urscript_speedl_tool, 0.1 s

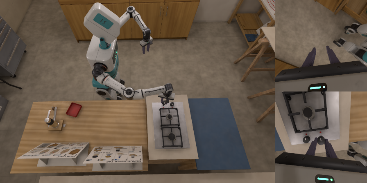R 221 1295 578, 1 100 0, -96 1 26, 33. L 68 1281 1170, 0 100 0, -79 0 -61, 47. Base. Camera 2258, -1 88 47, 100 2 0

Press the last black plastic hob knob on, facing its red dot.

speedl(in_tool([-0.002, 0.005, 0.084, 0.00, 0.00, 0.00]), a=5) # right
rq_move(210) # right
speedl(in_tool([0.000, 0.000, 0.000, 0.00, 0.00, 0.00]), a=5) # left
rq_move(162) # left
set_base([0.000, 0.000, 0.00])
